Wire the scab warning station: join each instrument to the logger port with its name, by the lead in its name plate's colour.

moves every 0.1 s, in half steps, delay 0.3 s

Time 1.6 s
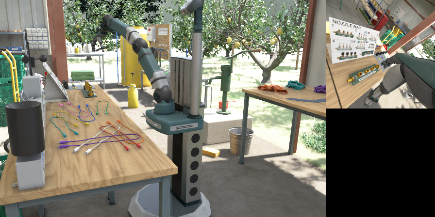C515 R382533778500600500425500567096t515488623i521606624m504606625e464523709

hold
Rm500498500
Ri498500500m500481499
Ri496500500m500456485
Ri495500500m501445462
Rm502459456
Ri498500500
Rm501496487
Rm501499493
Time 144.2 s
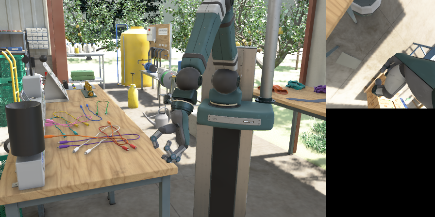C515 R500584437426549454561578485012t517527606i517566608m507543574e551474520

B487500509
B482500514
B477500518
B472499521
B467499525
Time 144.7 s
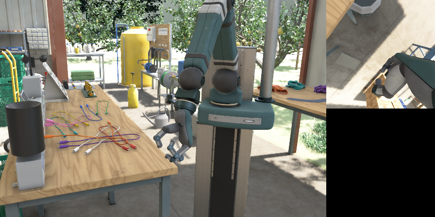C515 R503584440426549453561578486012t517527606i517566608m507543574e553474522

B463499528
B458499530
R500500500 B453499534
B449498538
R502498501 B445498542
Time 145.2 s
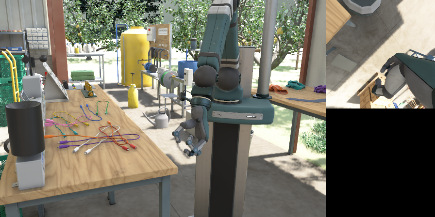C515 R518584450431549447562578491012t517527606i517566608m507543574e560474535

B441497544
B438497545
B435497547
B432497549
R502500501 B429497552
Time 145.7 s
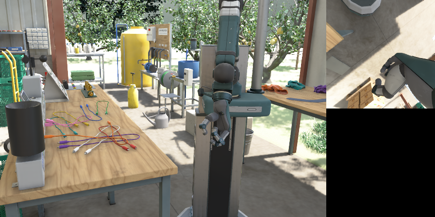C515 R542584470439549437563578500012t517527606i517566608m507543574e570474559

B427496555
B425496556
B423496557
B422496556
B421495558
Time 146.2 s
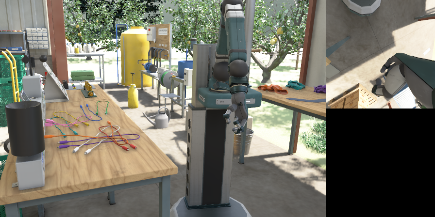C515 R567584501452549427561578512012t517527606i517566608m507543574e578474593

B421495559
B420495558
B421495557
B421495557
B421496556
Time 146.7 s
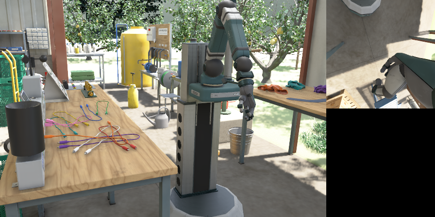C515 R588584541468549419558578524012t517527606i517566608m507543574e579474633

B422496555
B425496555
B427496556
B429496552
B431496551
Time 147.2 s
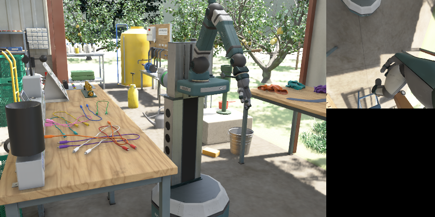C515 R599584585485549414552578535012t517527606i517566608m507543574e572474673

B433496548
B437497545
B440497542
B444497540
R501500498 B448498537
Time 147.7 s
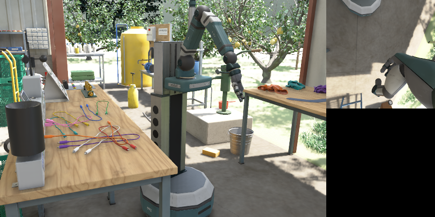C515 R602584625502549413544578545012t517527606i517566608m507543574e558474707

B452498532
B456498529
B460498527
R500500500 B465499522
B471499518
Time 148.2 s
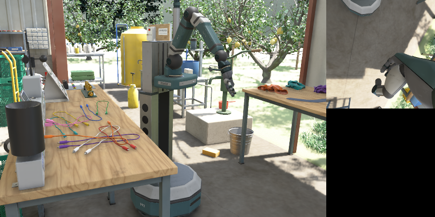C515 R599584655514549414537578550012t517527606i517566608m507543574e544474731

R499502497 B476499514
B480499512
B485500508
B491500505
hold
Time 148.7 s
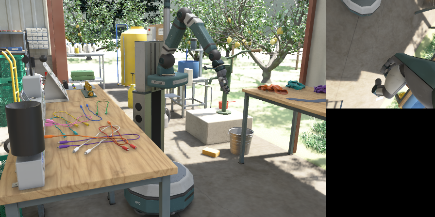C515 R595584672521549415533578553012t517527606i517566608m507543574e533474745

B499500500
B500500496
B500500490
B500500483
B500500477
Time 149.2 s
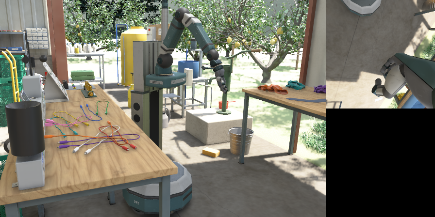C515 R593584675522549415532578553012t517527606i517566608m507543574e530474748

R498500499 B500500472
B500500466
B500500462
B500500456
B500500452
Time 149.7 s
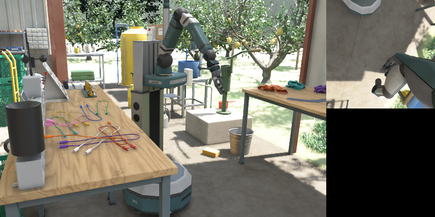C515 R585584667515549414536578551012t517527606i517566608m507543574e527474745

B500500446
R498500499 B499500442
B499500438
B500500434
B500500430
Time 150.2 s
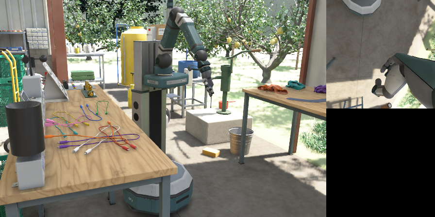C515 R564584653501549413544578544012t517527606i517566608m507543574e521474739

B500500427
B499500424
R497498501 B500500421
B500500418
R498500499 B500500415
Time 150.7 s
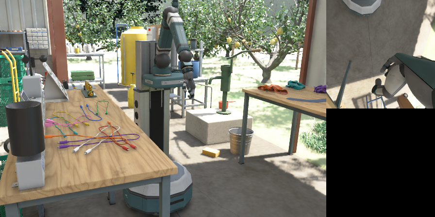C515 R530584638479549415554578532012t517527606i517566608m507543574e510474733

B499499414
B499499412
B500499409
B500499408
B500499408
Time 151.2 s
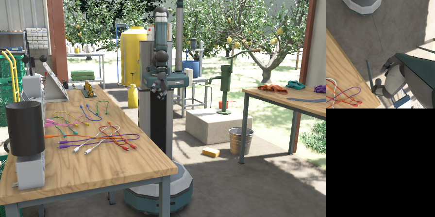C515 R486584633455549425561578515012t517527606i517566608m507543574e495474729

B499499408
B499499407
B499499407
B500499408
B499499409
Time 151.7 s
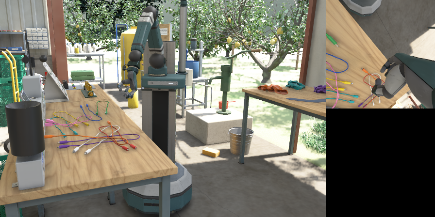C515 R439584642434549443562578495012t517527606i517566608m507543574e478474730

B499499411
B499499412
B500499413
B499499415
B499499419
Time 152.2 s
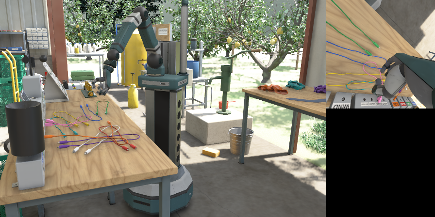C515 R397584665419549467557578475012t517527606i517566608m507543574e462474737

B499499421
B499499424
B499499428
B499499431
B499499435
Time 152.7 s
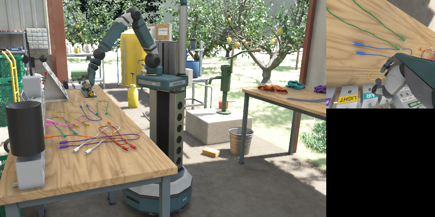C515 R367584697413549492547578460012t517527606i517566608m507543574e450474746

R500500500 B499499439
B499499442
B499499447
R500500500 B499498452
B500498457
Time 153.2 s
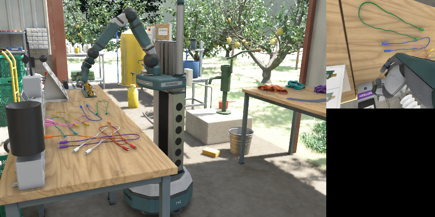C515 R350584728414549513537578450012t517527606i517566608m507543574e443474757

B500498462
R500500500 B499498468
R501500498 B499498473
B499498477
B499498482
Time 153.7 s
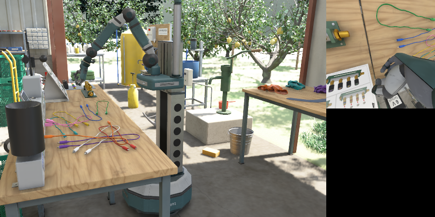C515 R343584751417549526528578444012t517527606i517566608m507543574e439474765

R498500499 B499498489
B500498494
hold
hold
hold
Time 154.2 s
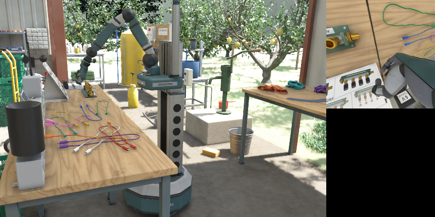C515 R342584760419549531525578443012t517527606i517566608m507543574e438474769

hold
hold
R499500494t500501500 B500500500
R492496464495498504500
R484494430491498511500
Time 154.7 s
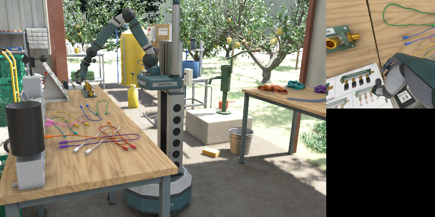C515 R342584760419549531525578443012t517527606i517566608m507543574e438474769

R482492403487496513500
R485492390484496513500
R487490384482496512500
R490494384482494512500
R491498382482494510500
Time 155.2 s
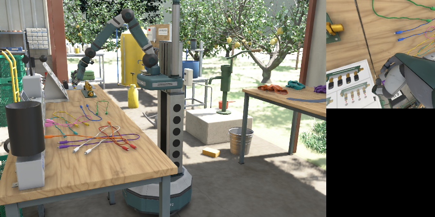C515 R339583745415545527521575438012t517528606i517566608m507543574e437475765

R494500381482494510500
R496500381481494507500
R501502381481492507500
R505504382481492507500
R510508382481492507500
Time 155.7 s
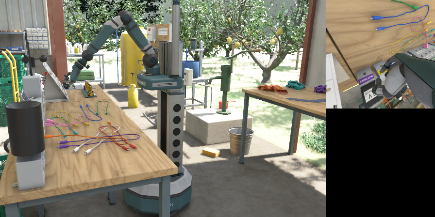C515 R336582716410541516517566427012t517528606i517566608m507543574e434478756

R514510383482492505500
R520510382481492504500
R524510382481492504500
R529510385482492502500
R533510388482492502500
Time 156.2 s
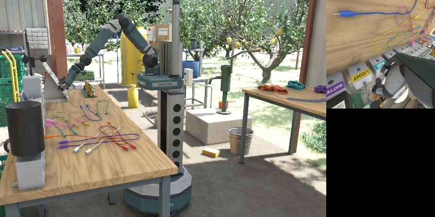C515 R337583687408538505519555419012t517528606i517566608m507543574e431484745

R537510388480492501500
R541512389481492500500
R545512391481490500500
R545512394481490500500
R547514395481492500500
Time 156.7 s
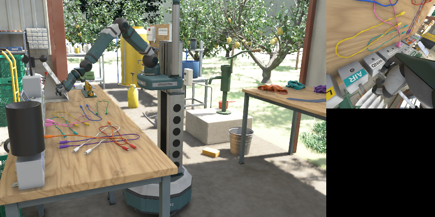C515 R344586658407537492523541412012t517528606i517566608m507543574e431491733

R550518394481492497500
R551518395481492497500
R554520399481492497500
R555520400481490497500
R556522403482490495500
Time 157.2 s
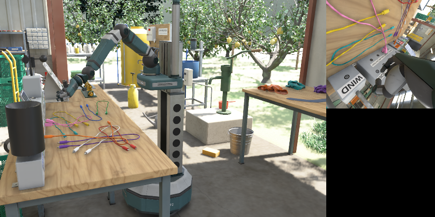C515 R355590631409536480531526408012t517528606i517566608m507543574e433501721

R557524406483492494500
R555522419484492495500i500499500
R551518433486492496500
R542514446488494497500
R533512460492496497500
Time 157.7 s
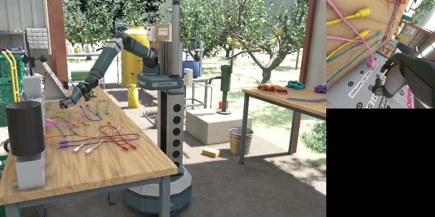C515 R368595606412536468538510408012t517528606i517566608m507543574e436514710

R520506477496498499500
hold
hold
R502500501500500500500
hold
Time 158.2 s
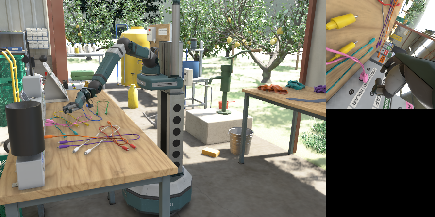C515 R376598596414535462542502409011t517528606i518565608m507543574e439522704

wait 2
B504500500
B514500500
B523500501
B524500503
B514500504
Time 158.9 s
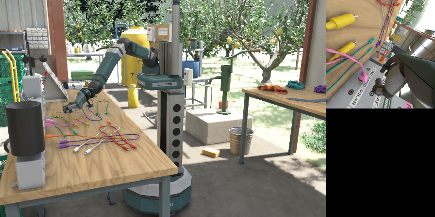C515 R375598596414535462541502409011t517528606i518565608m507543574e439522704

hold
hold
hold
hold
hold
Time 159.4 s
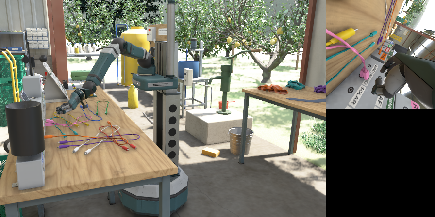C515 R370598592415535461542502409011t517528606i518565608m507543574e432522701

hold
hold
hold
hold
hold
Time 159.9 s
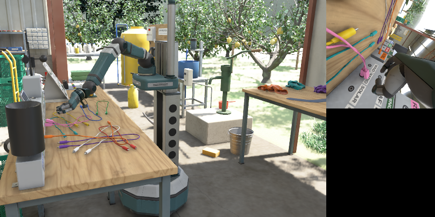C515 R369598593415535462542502409011t517528606i518565608m507543574e432522701

R492506495t500497500i500503500
R483514486501502498500
R475522479502502497500
R475524479502502497500
R476524482499502497500
R479524484499502497500
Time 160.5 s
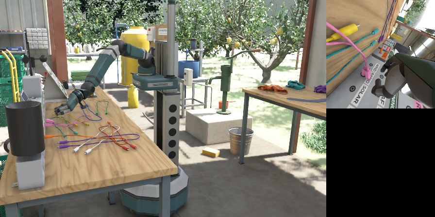C515 R366600591414536462541502409015t517526606i517568608m507543574e431524700

R484524487
R490524493
R492520497500500500500
R496516499
R498508499
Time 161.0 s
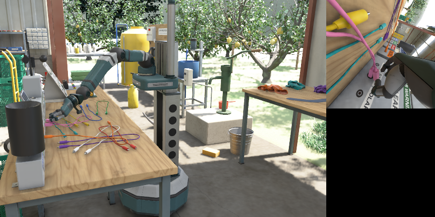C515 R361606587415538464539502408015t517526606i517568608m507543574e429536698

R500504500
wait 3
R503500499
Rt500505500i500495500
hold
R500500500i500495500
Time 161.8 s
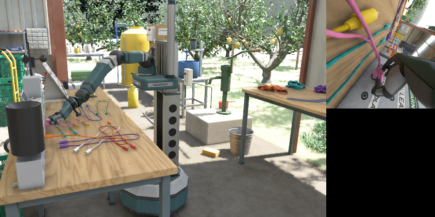C515 R360609587414538464539502408015t517526606i517568608m507543574e428540698

Ri500495500
Rt500501500i500495500
Rt500502500i500495500
Rt500499499i500499499
Rt500502498i500498498m500500498
